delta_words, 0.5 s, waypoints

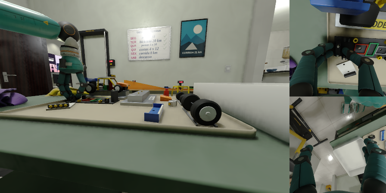R 304 -242 -58, 0 100 0, -83 0 57, 126, tips 0 -75 146, 12 74 147, -12 74 147. L -292 53 395, -1 100 -1, 99 1 -12, 22, tips 0 20 145, 12 -19 147, -12 -19 147. Base. Head 34 9. Camera 936, 0 15 99, 100 0 0

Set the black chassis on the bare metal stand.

R right 0 L down 4 tipaway 0 close 14t500490497i500508498m500508498 B500500500 E499500
